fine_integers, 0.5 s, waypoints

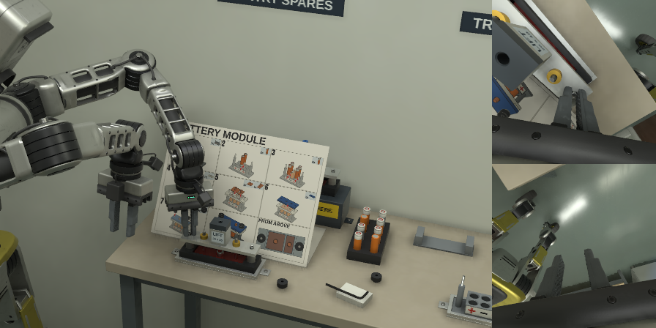R 348 27 196, -5 -17 -98, 95 -30 0, 32. L 443 235 75, 0 0 -100, -90 -44 0, 8. Base. Camera 842 -1295 1078, -15 88 -46, 98 18 3
34823,2710,19595,24439,17928,-2160,3153,44283,23503,7527,-26657,16622,-26,834,0,0,0

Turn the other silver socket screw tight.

34824,2706,19594,24441,17926,-2160,3153,44298,23506,7532,-16394,26811,-24,0,-11,0,-3
